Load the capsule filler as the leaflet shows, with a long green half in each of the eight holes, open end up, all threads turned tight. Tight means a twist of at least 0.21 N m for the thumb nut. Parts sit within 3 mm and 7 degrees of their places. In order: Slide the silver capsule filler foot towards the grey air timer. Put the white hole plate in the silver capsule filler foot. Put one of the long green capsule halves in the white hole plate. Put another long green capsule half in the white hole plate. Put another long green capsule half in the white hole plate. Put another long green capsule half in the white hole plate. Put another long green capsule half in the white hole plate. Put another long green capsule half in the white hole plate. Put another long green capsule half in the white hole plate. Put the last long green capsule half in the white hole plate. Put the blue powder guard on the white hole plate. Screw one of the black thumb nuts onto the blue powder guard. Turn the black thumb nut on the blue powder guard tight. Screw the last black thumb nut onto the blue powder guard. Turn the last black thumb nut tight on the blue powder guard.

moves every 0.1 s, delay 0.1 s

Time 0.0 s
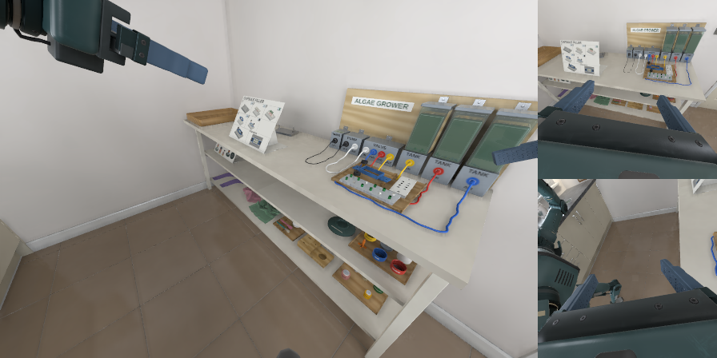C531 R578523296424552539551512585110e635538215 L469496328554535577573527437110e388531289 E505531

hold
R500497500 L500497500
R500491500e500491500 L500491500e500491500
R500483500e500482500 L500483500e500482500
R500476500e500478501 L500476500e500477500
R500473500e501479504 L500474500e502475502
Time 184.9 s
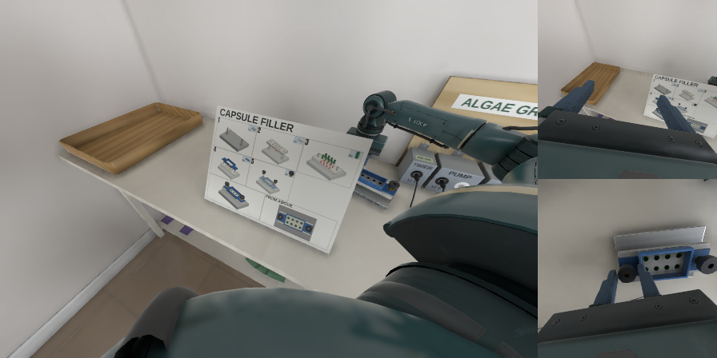C543 R577598371501600500590499457036e612543305 L421491299506535593595527484110e372526223 E474543

R500500500500445500500
R500500500500445501500
R500500500499445501500
R500500500499445500500
R499500500499444500500
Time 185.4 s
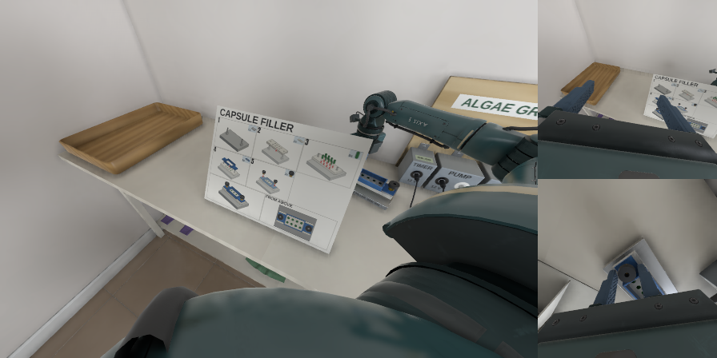C543 R577598371500600500582500557036e612544305 L421491299506535593595527484110e372526223 E474543

R499500500500445500500
R500500500500453500490
R501500500500491500500e501496500
R500500500500532500500
R500500500500552500500
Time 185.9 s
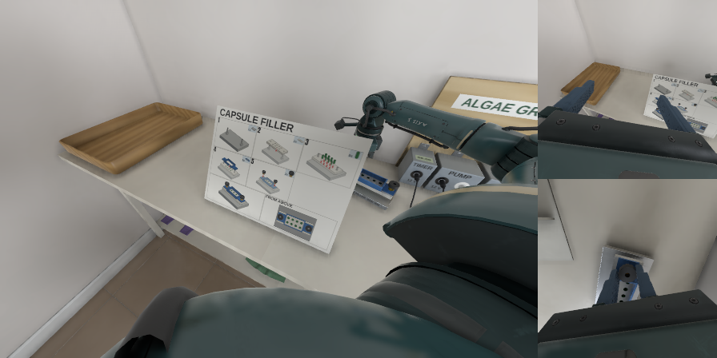C543 R577598371501600500539499592028e612543305 L421491299506535593595527484110e372526223 E474543

R500500500501556500500
R500500500501556500496
R500500500501556500500
R500500500501555499500
R500500500501555499500
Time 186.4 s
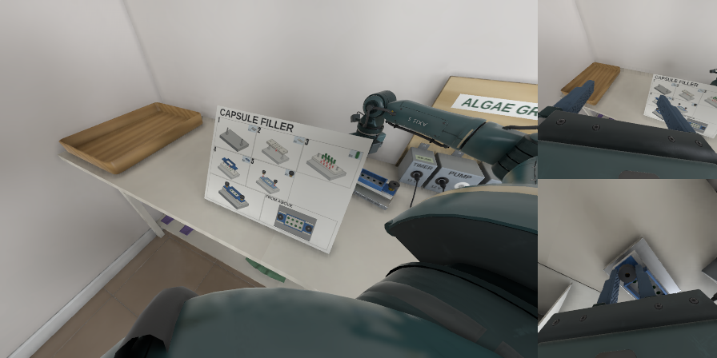C543 R577598371500600500599500513028e612543305 L421491299506535593595527484110e372526223 E474543

R500500500501555499500
R501500500501555499500
R501500500501556499500
R501500500500555500500
R501500500500556500500
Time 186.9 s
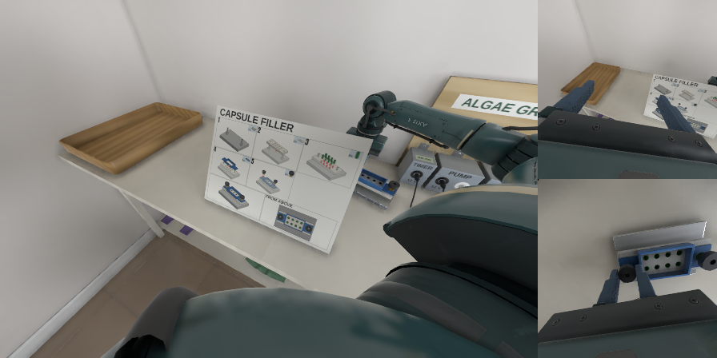C543 R577598371501600500562500421028e612543305 L421491299506535593595527484110e372526223 E474543

R501500500501555499500
R501500500501555499500
R501500500501555499500
R501500500501555499500e500497501
R501500500501552500500
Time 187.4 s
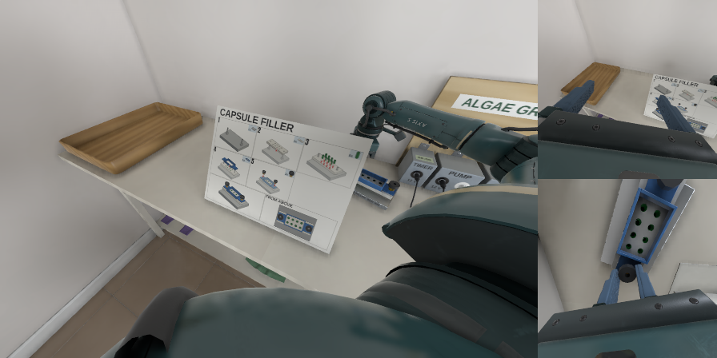C543 R577598371501600500463500407028e612543305 L421491299506535593595527484110e372526223 E474543

R501500499501533500500
hold
R501500499500502499500
hold
hold
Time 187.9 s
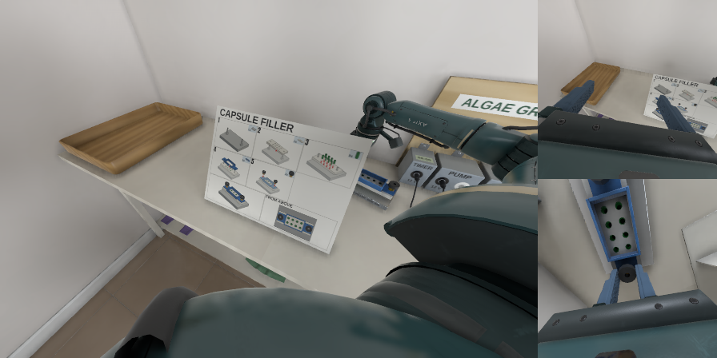C543 R577598371500600500430500429028e612543305 L421491299506535593595527484110e372527223 E474543

R501500499500476499510
R501500499500453500508
R500500500499445500500
R500500500499445500500
R500500500500445500500
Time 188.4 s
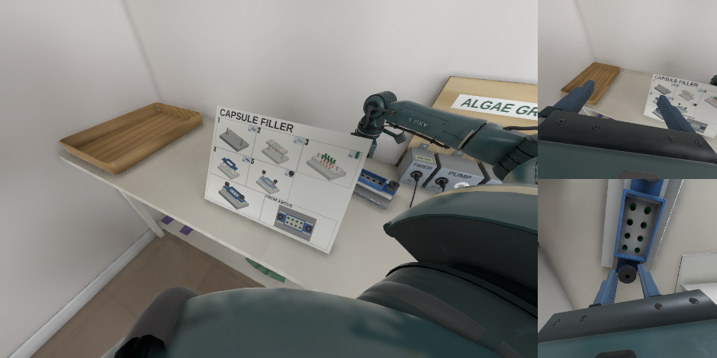C543 R577598371500600500488500401036e612543305 L421491299506535593595527484110e372527223 E474543

R500500500500445500500
R500500500500444500500
R500500500500445500500
R500500500499445500500
R500500500499444500500
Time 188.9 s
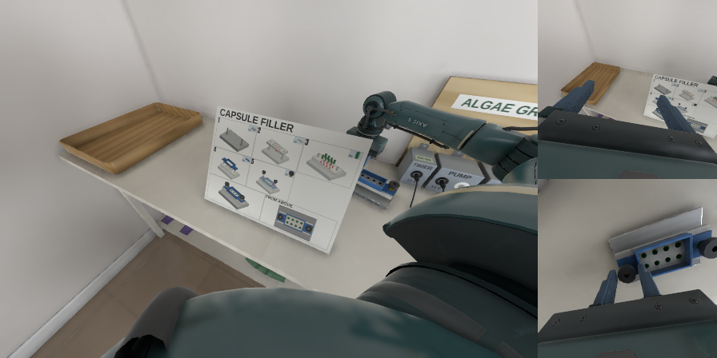C543 R577598371501600501580500439036e612543305 L421491299506535593595527484110e372527223 E474543

R499500500499445500500
R500500500500445500500
R500500500500445501500
R500500500499445501500
R500500500499445500500
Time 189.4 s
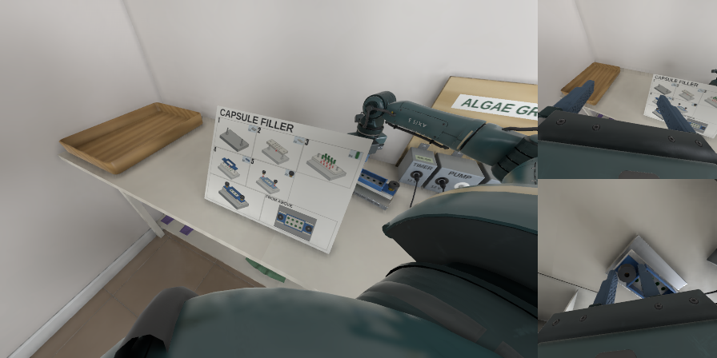C543 R577598371501600501592499538036e612544305 L421491299506535593595527484110e372527223 E474543

R500500500500445500500
R500500500500445500500e501496500
R500500500499453500489
R500500501500491500500
R500500500500532500500
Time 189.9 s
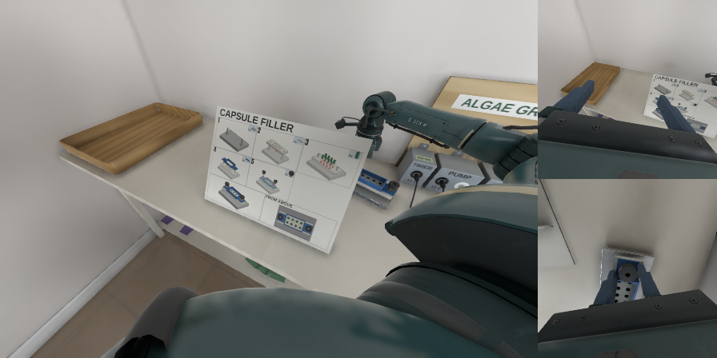C543 R577598371501600500527499596029e612543305 L421491299506535593595527484110e372527223 E474543

R500500500500552500500
R500500500501555500500
R500500500501555500496
R500500500501556500500
R500500500501556499500
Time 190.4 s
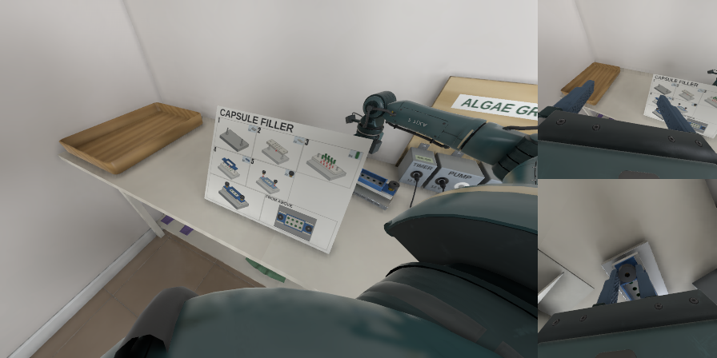C543 R577598371500600500594500533028e612543304 L421491299506535593595527484110e372527223 E474543

R500500500500555499500
R500500500500555500500
R501500500501555499500
R501500500501555499500
R501500500501556500500
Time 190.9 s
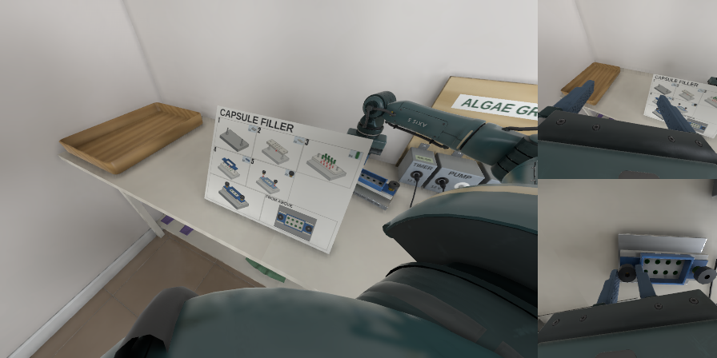C543 R577598371501600501577500436028e612544305 L421491299506535593595527484110e372527223 E474543

R501500500500556500500
R501500500500555500500
R501500500501555499500
R501500500501556499500e501496500
R501500500501556500500
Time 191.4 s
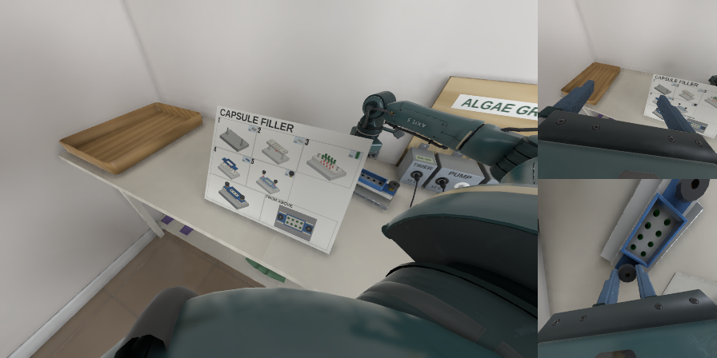C543 R577598371501600500483501401028e612543305 L421491299506535593595527484110e372527223 E474543

R501500499500547500510
R501500499500509500507
R500500500500468500500
R500500500500449500500
R500500500500445500500
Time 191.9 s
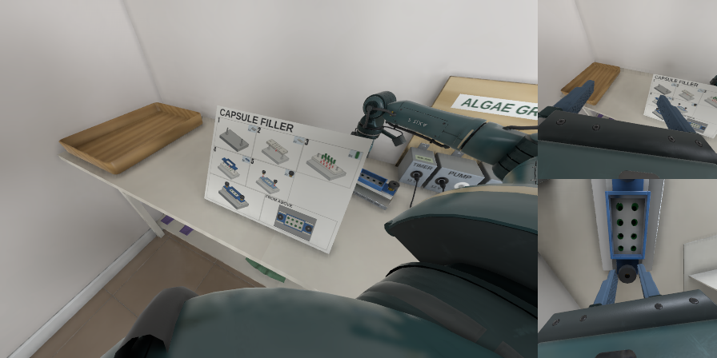C543 R577598371501600500467500406035e612543305 L421491299506535593595527484110e372526223 E474543

R500500500499444500500
R500500500499444500500
R500500500500444500500
R500500500500444500500
R500500500499445500500
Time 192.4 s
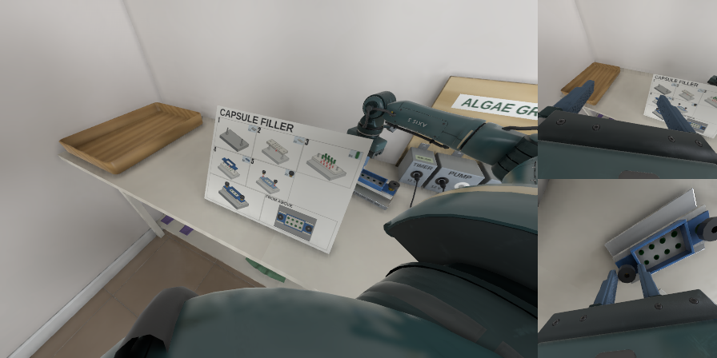C543 R577598371501600501565500424035e612543304 L421491299506535593595527484110e372526223 E474543

R500500500499445500500
R500500500499444501500
R500500500499445501500
R499500500500445500500
R499500500500445500500
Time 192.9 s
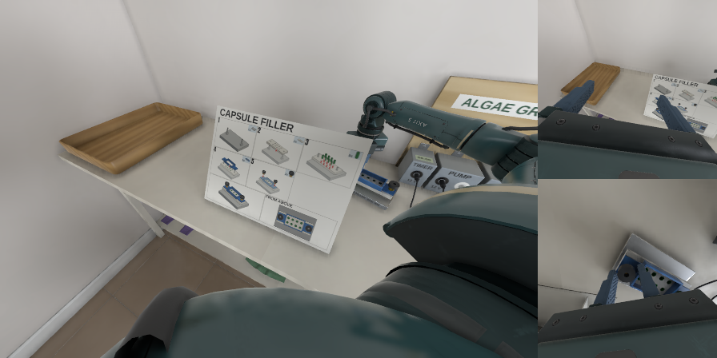C543 R577598371501600500598499518035e612543305 L421491299506535593595527484110e372526223 E474543

R500500500499445500500
R500500500499445500500
R500500500500444501500
R500500500500452501490
R500500500500491500500
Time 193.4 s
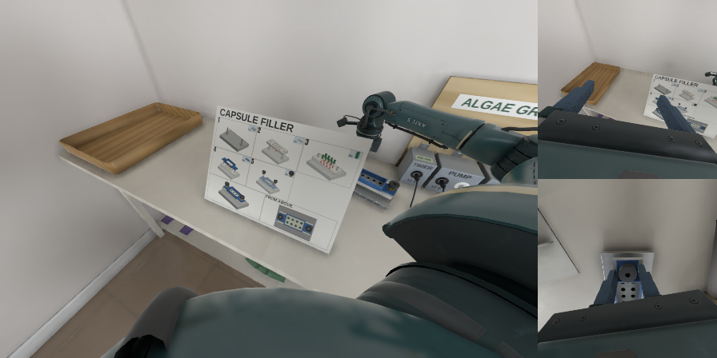C543 R577598371500600501535499594034e612543304 L421491299506535593595527484110e372526223 E474543

R500500500500532500500e500497501
R500500500500552500500
R500500500500555500495
R500500500500555500500
R500500500501556499500
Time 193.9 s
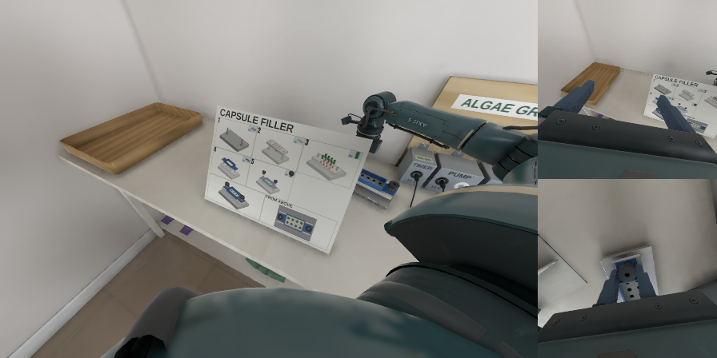C543 R577599371500600500585500553029e612543305 L421491299506535593595527484110e372527223 E474543

R500500500501556499500
R500500500501555499500
R500500501501555499500
R501500501501555499500
R501500500501555499500
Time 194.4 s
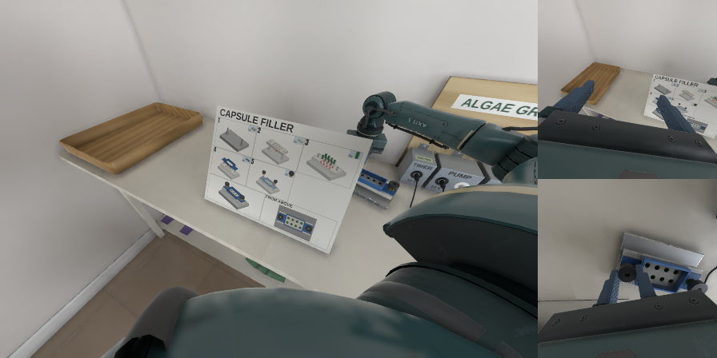C543 R577599371500600500588500453029e612544305 L421491299506535593595527484110e372527223 E474543

R501500500500556499500
R501500500500556500500
R501500500500556499500
R501500500501555499500
R501500500501555499500
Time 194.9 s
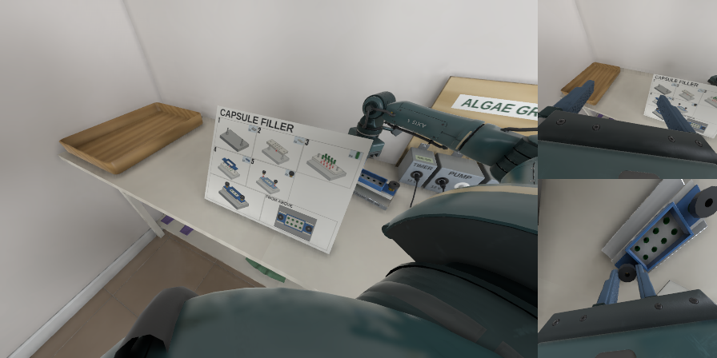C543 R577599371501600500504500400029e612544305 L421491299506535593595527484110e372527223 E474543

R501500500501556500500e501496500
R501500499501551500500
R501500499500532500500
hold
R501500499500502499500
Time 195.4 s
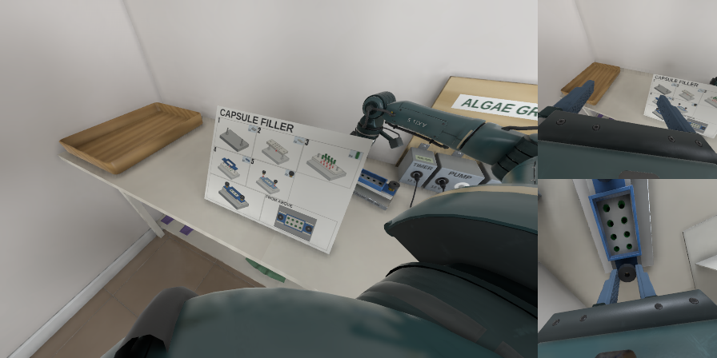C543 R577599371500600500430501428029e612543305 L421491299506535593595527484110e372527223 E474543

hold
hold
R501500499500476500510
R501500499499453500507
R500500500499445500500
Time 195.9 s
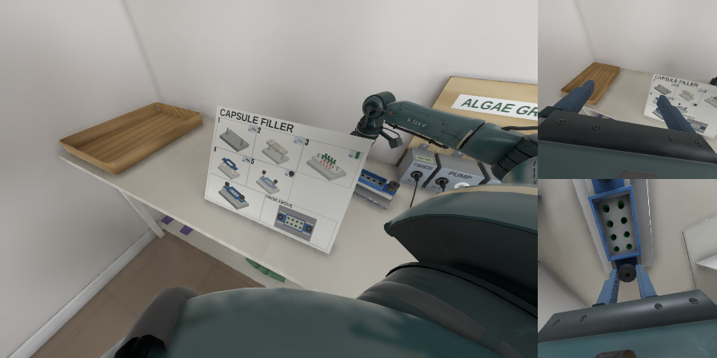C543 R577599371500600500448500414038e612543305 L421491299506535593595527484110e372527223 E474543

R500501500500444500500
R500500500500445500500
R500500500500444500500
R500500500499444500500
R500500500499445500500
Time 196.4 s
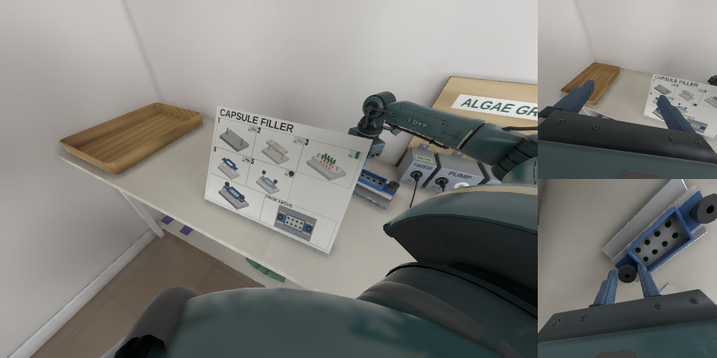C543 R577599371501600500548500412036e612544305 L421491299506535593595527484110e372527223 E474543

R500500500500445500500
R500500500500444500500
R500500500499444500500
R499500500499445500500
R500500500499445501500
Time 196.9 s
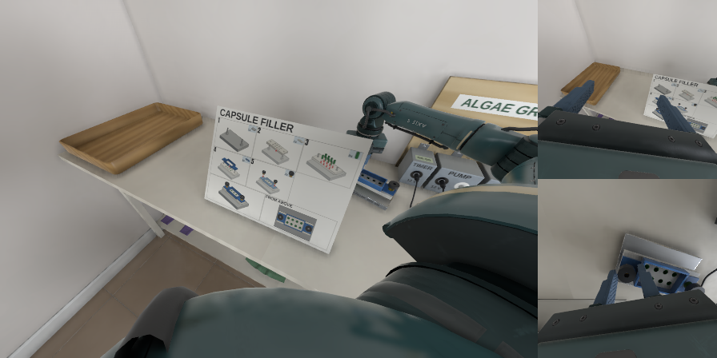C543 R577599371501600500600499497036e612544305 L421491299506535593595527484110e372527223 E474543

R500500500499444501500
R500500500500444500500
R500500500500445500500
R500500500499445500500
R500500500499453500490
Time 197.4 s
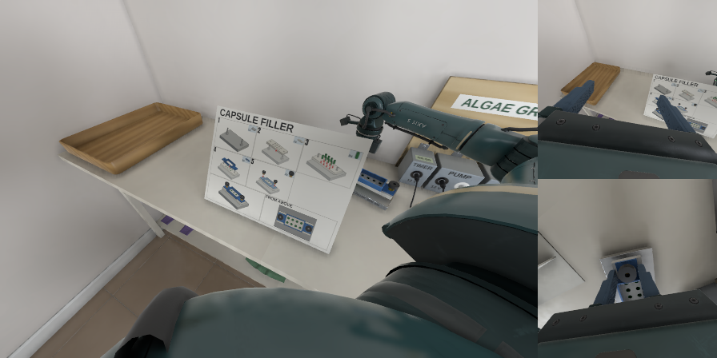C543 R577599371501600500552499585036e612544305 L421491299506535593595527484110e372527223 E474543

R500500500500491500500
R500500500501532500500e501496500
R500500500501551500500
R500500500501555500500
R500500500501556500495
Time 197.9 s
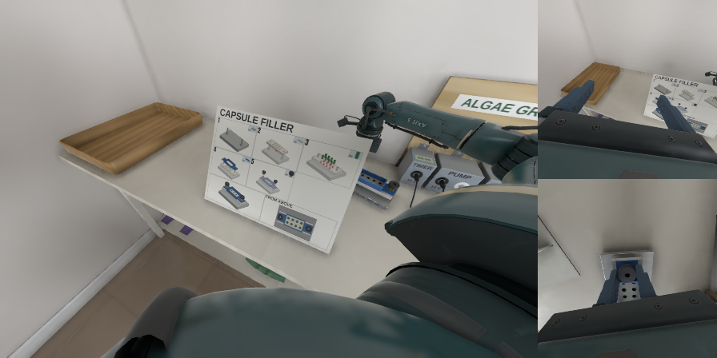C543 R577599371501600500572499569029e612543305 L421491299506535593595527484110e372527223 E474543

R500500500501556500500
R500500500501555499500
R500500500501555499500
R500500500501555499500
R501500500501555499500
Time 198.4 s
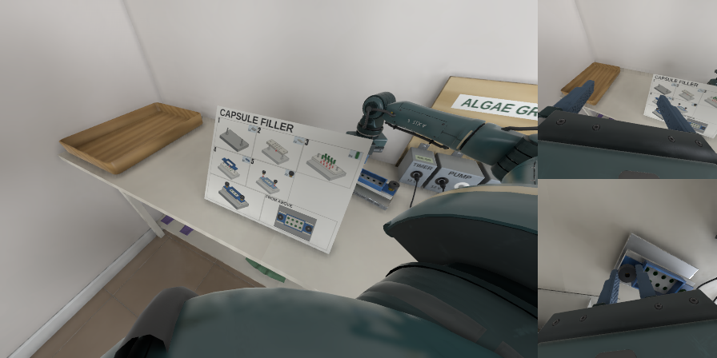C543 R577599371500600500596500472028e612543305 L421491299506535593595527484110e372527223 E474543

R501500500500556499500
R501500500500555500500
R501500500500556499500
R501500500500555499490
R501500500501555499500
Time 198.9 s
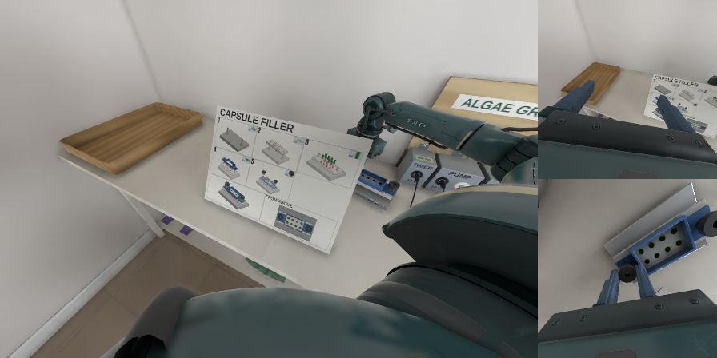C543 R577599371501600500524500403028e612544305 L421491299506535593595527484110e372527223 E474543

R501500500501555499500
R501500500501555499500
R501500499501548500510e501496500
R501500499501509500508
R500500500500468500500
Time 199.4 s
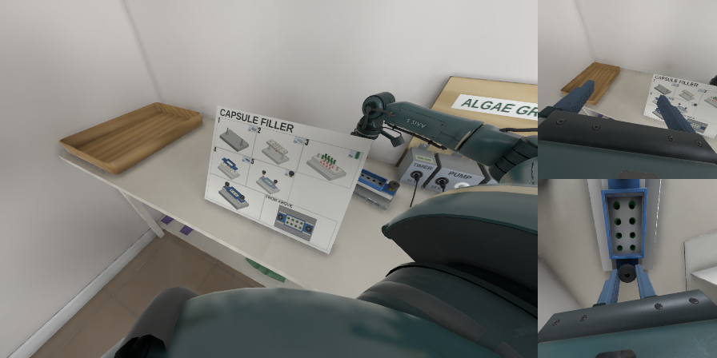C543 R577599371500600500438500421035e612543304 L421491299506535593595527484110e372527223 E474543

R500500500500449500500
R500500500500445500500
R500500500500444500500
R500500500499444500500
R500500500499444500500
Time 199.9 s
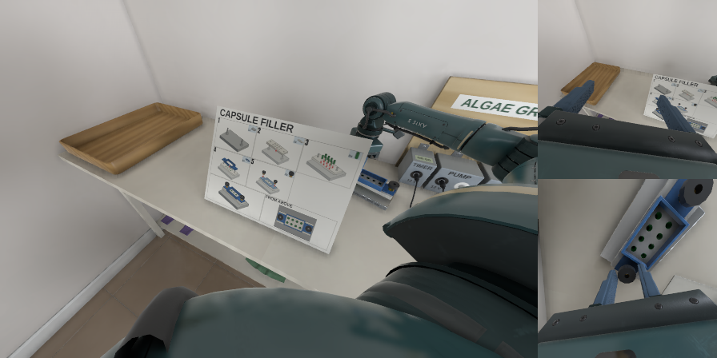C543 R577599371501600500529500404036e612544305 L421491299506535593595527484110e372527223 E474543

R499500500500445500500
R499500500500445500500
R500500500500452500486
R500500500500489500500
R500500500500528500500
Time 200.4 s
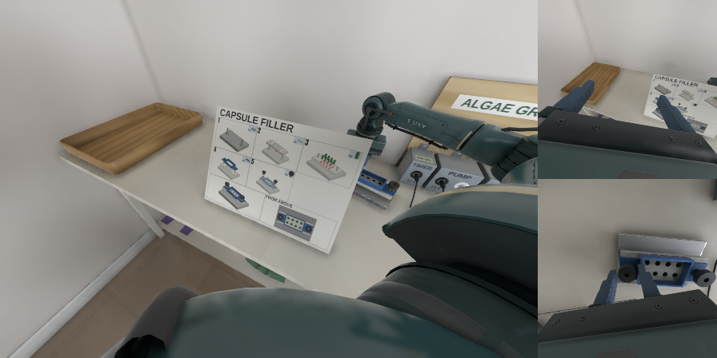C543 R577599371501600501594499465036e612544304 L421491299506535593595527484110e372527223 E474543

R500500500500547500500
R500500500500550500500
R501500500500549500500
R501500500501550500500
R501500500501550499500
